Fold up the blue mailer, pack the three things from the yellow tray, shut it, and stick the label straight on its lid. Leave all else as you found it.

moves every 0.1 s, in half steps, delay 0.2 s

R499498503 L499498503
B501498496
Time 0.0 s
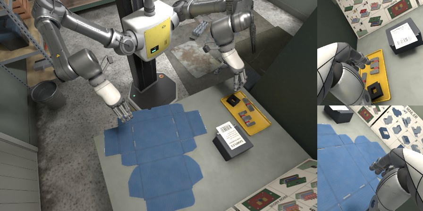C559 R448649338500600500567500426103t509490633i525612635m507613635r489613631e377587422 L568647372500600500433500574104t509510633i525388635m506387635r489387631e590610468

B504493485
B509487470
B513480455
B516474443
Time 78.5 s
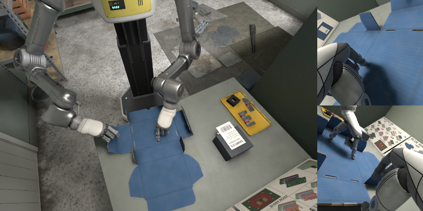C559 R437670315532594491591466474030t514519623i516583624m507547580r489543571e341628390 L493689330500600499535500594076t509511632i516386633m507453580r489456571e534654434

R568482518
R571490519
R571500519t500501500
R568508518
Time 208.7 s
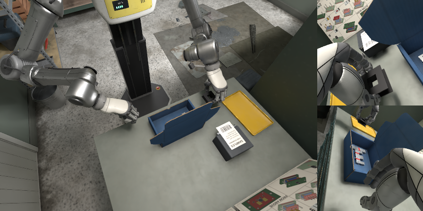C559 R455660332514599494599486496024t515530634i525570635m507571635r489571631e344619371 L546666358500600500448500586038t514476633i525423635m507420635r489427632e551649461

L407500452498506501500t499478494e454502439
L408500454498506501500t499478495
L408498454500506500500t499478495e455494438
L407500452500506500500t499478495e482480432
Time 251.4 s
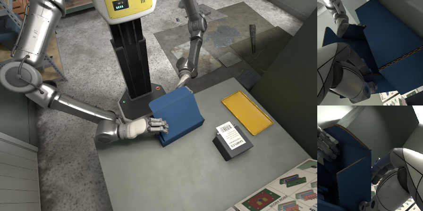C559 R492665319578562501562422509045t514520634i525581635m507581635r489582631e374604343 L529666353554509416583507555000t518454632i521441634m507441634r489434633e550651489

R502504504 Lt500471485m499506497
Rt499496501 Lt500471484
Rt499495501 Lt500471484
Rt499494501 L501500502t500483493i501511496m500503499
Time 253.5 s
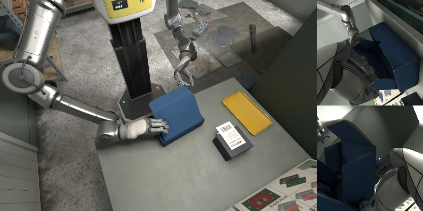C559 R492666319578562501562422509044t514521634i525582636m507581635r489582631e375604343 L529658377546530417587500549012t516464634i524435635m507436635r489434631e513657511

Ri500499500 L479408466548498527500e593514338
L449428443542498523500e584502322
L432452436532498517500e569490344
Rt498488500 L420474438520500512500e549482374
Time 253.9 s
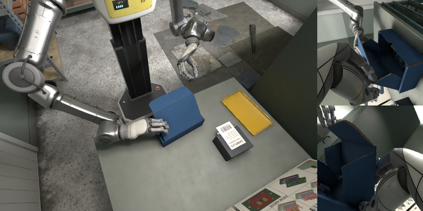C559 R492666319578562502562422510045t514520634i525582635m507581635r489582631e375603343 L528643374540559430587500549012t516464634i524435635m507436635r489434631e529659484

L412492440514502509500e543476398
L410502441511502508500e528476408
L410506441508502507500e525472410
Rt498488501 L418510448506502506500e525472423
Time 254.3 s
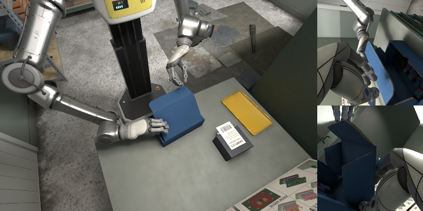C559 R492666319578562502562422510045t514520634i525582636m507581635r489582631e375603343 L511639362536571439586499550012t516464634i524435635m507436635r489434631e537655461

L436516461e511482449
L458520477e495494478
L474522489e499498494
Rt498487500 L486518496e511496499
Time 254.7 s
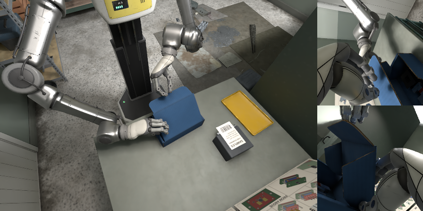C559 R492666319578562502562422509045t514521634i525582636m507581635r489582631e374603343 L495643351534574442586500550012t516464634i524435635m507436635r489434631e538652450

Rt498487500
Ri501499499
Li501499500
hold
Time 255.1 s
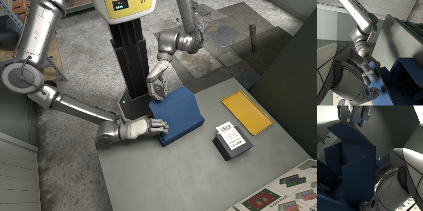C559 R492666319578562502562422510045t514520634i525582635m507581635r489582631e374603343 L493645350533574442587500550012t516464634i524436635m507436635r489434631e540651450

Rt498487500i500499500
Rt498486500 Li500499501
L503500501
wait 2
L501502502499500498500
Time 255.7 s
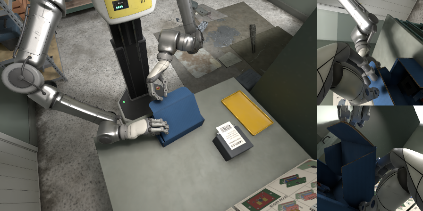C559 R492666319578562502562422510045t514520634i525581635m507581635r489582631e375603343 L494645350533574442587500550012t516464634i525435636m507436635r489434631e540651450

R499508503501500497500i500499501 L501514502490500494500
R501510502501498497500t498486501 L502526504481500490500
R501510502501498497500 L500534504477500487500
R501510502501498497500i499499500 L497534504476500488500e427540575
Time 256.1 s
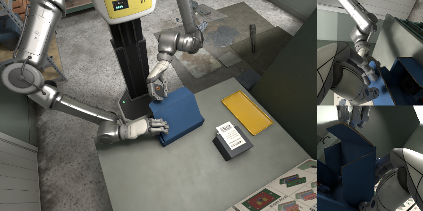C559 R492666319579561502561421509045t514520634i525581636m507581635r489582631e375604343 L494648350536569437587500550012t516464634i525435636m507436635r489434631e540653454

R503512501499496498500 L496532500475502486500i500501499e315558603
R504512503497496499500i500501499 L504532503476500485500e293544601
R504510503495494503500 L507534501475498484500e386516579
R506512503490492507500 L508538498470496482500i501499500e483504561
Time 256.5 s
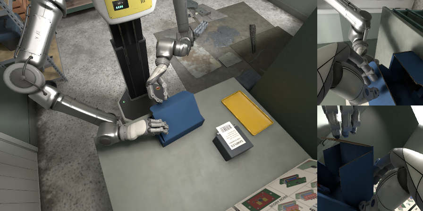C559 R492666319579561504560421511044t514521634i524581636m507581635r489582631e376603343 L493653350540556427587501549011t516464634i525437635m507436635r489434631e512661472

R509512504488490511500t497484499 L510540497465498480500i501498501e519502553
R508512507485488515500 L506540499465500480500e518500547
R508512507483488516500t497483499 L504538500470500482500e513500534
R506512506483488516500t497483500i500500501 L503534501476500485500e510498524
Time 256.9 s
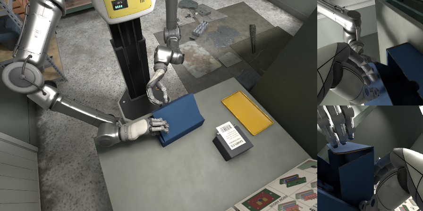C559 R492666320576565504564425519044t514521634i525582635m507581635r489582631e378599340 L494659349547534418587500550012t516464634i525436635m507436635r489434631e511662484

R504512507484490513500t498488501r500499500 L503528501483500489500e509500513
R503512505488492511500t499501501i500497500m500498500r500496500 L504518498487500493500i500498501e507498505
R502512504492494506500t500504500i500496499r500495500 L504512498e507500501
Rt500503500 L502504499496500497500e504500498
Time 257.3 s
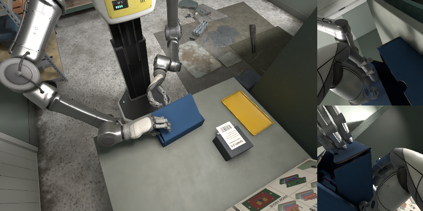C559 R493667321568573502569435532044t514522634i524583636m507581635r489581631e380594338 L494665349549515414587500550012t516464634i525436635m507436635r489434631e512662487

Rt499501500 Le503500496
Rt499500500 L503498501
Rt499499500i501495500 L504498500
R506508506494496506500t498497500i501496500m500501500 L503502501
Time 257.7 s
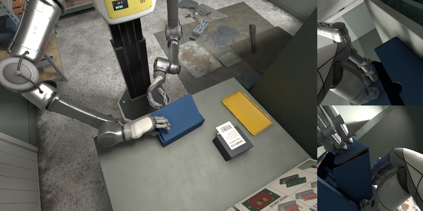C559 R493668320567574502569437534041t514525633i524584635m507580635r489577631e380594337 L494665349549513414587500550012t516464634i525436635m507436635r489434631e513661488

R507510510485492515500t498496500i501497500 L501510502497500499500
R509512513478488523500t498496501m500502500 L502512504495500498500i500498500
R510512515476488527500t498495501i501498500 L502510504495500498500e503500501
R509512513474488527500t499496501 L500506504i500498500e496500502
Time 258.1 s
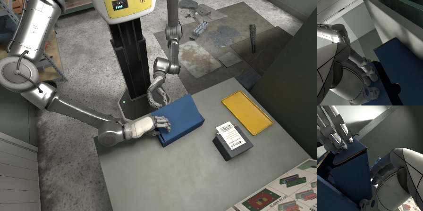C559 R493668321563578499572443540042t514524633i524584635m507580635r489577631e382590336 L494667350549512414587500550012t516464634i525435636m507436635r489434631e514661489

R507514512475490529500 L498504505e494500501
R507516512473490530500 L498500505e495500503
R509516513472492533500t499499500i502498501 L498500505e495502503
R509514513472494533500t500502500i502497500m500499500 L498498508501500502500i500501500e488502507
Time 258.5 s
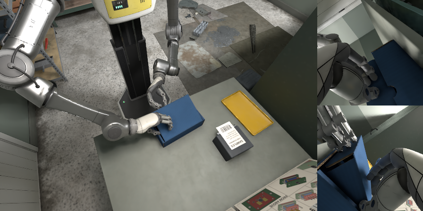C559 R494669322547588488577466554044t514522634i523583635m507582635r489577631e386581333 L493668351550511414587500550012t516463634i525434635m507436635r489434631e513661490

R508512511473496530500t500503500 L495494516504500503500m500499500e475500513
R505510509476496527500t500503500i501498500m500498500r500499500 L489492522506500503500e467498520
R502506508480498522500t500501500m499500500r500505500 L487494523506500503500i500501500e466498521
R501504506485498519500t499497500i501501500m500501500 L490494519506500503500e472498515
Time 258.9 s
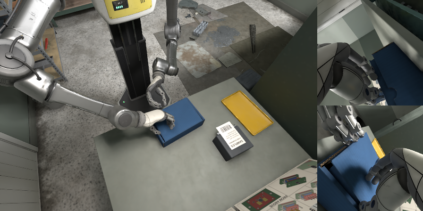C559 R495670323531591474580490560042t514522634i524581635m507581635r489577631e394571330 L492668353549513414587500550012t516463634i525434635m507435635r489434631e508661493

R500502504490498515500i501501500 L494496514e481498510
R499504503491498509500 L498498508
R497506504496500505500i501500501 L499500503501500502500
L498498501
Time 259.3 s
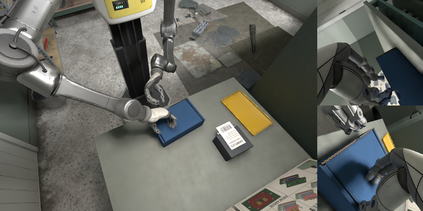C559 R495670323521591466579505561044t514521634i524582635m507581635r489582631e400566330 L490668357549517415587500550012t516463634i525435636m507435635r489434631e504661496

R496508502i502500501
hold
hold
R493486499 L536496526493500522500t500502500i500498500m500499500r500499500
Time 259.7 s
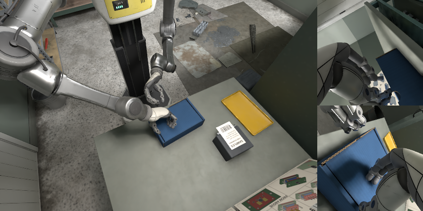C559 R495670323521591465579505561045t514520634i524582635m507581635r489582631e400566330 L490668357549518415587500550012t516463634i525435636m507435635r489434631e503661496

R486468496505502504500i502500501 L572494550488498541500t499505500i500495500m500495500r500495500
R478464489516510509500 L594494566486498550500t499506500i500495500m500495500r500494500
R467476481530518514500i499500499 L595494567487498552500i500496500m500496500
R455484472538524516500i499500499 L596494565488496554500e669438532
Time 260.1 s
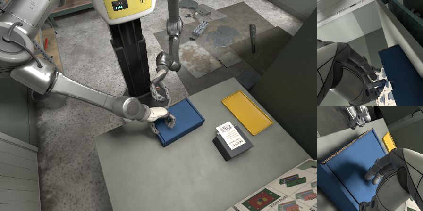C559 R492666322517594469581505559045t514520634i526582636m507581635r489582631e401558330 L501667364545523414584523550020t516468634i525431635m507431635r489430631e524658503

R455488470537524514500 L594496561491494552500
R469490480524516510500 L591494560492494549500
R486496494 L587494558494492548500
L585494541498490547500e569444522
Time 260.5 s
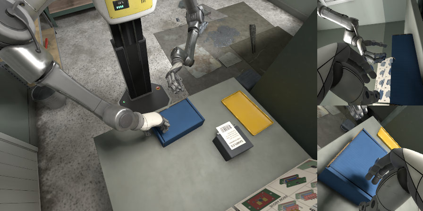C559 R483664317506599490588500547045t514520634i525582635m507581635r489582631e409547331 L520666377537533413568554550024t515470634i525429635m507430635r489428631e554644510

L577498513499488546500e540466508
L567502469502486542500e515500476
L557508429504484541500e491528448
L550508407505482538500e470546435
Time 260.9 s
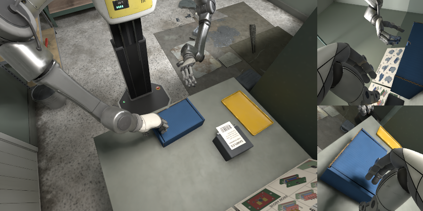C559 R483664317505599490589500547045t514520634i525582635m507581635r489582631e410546331 L536667380531544416543573554024t515470634i525429635m507430635r489428631e565637511

L550508406505478538500e453552432
L550508407506476537500e434560431
L549508408507474535500
L550506406508472532500
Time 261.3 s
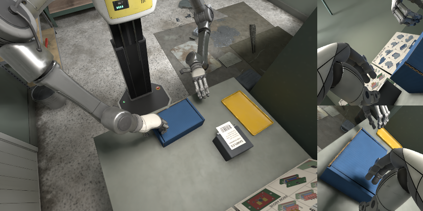C559 R483664317505599491588500547045t514520634i525582635m507581635r489582631e410546331 L547669361528556422513578561024t515470634i525429635m507430635r489428631e557646498

R498498501 L549508408507470530500
L543508418506470528500e412536399
L536508431505474522500
L526504450504480516500
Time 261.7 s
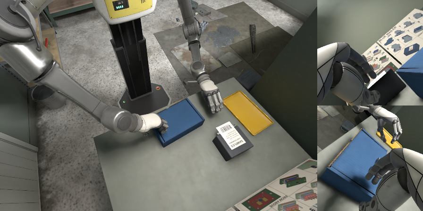C559 R483664317505599491588500547045t514520634i525582635m507581635r489582631e410546331 L557672342529566430484575564024t515470634i525429635m507430635r489428631e537657480

L517502468501486511500
L509500486
hold
hold
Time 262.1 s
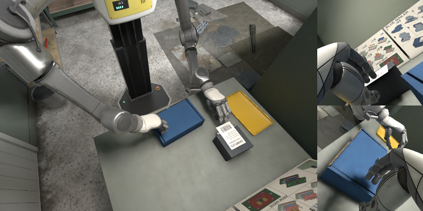C559 R483664317505599491588500547045t514520634i525582635m507581635r489582631e410546331 L561673334529569434471572563024t515470634i525429635m507430635r489428631e534658470

hold
hold
hold
L503498489
L509496479
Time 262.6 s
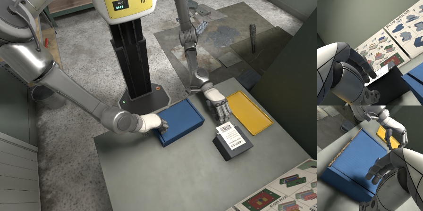C559 R483664317505599491588500547045t514520634i525582635m507581635r489582631e410546331 L561673334530569434471572563024t515470634i525429635m507430635r489428631e534658470

L513496473500498500500
L513498473
L512496471
L512498476
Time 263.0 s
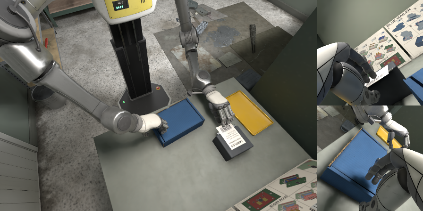C559 R483664317505599491588500547045t514520634i525582635m507581635r489582631e410546331 L564673329530569435471572563024t515470634i525429635m507430635r489428631e534657464

L508496485
hold
hold
Lt500498500i500502500m500501500r500502500
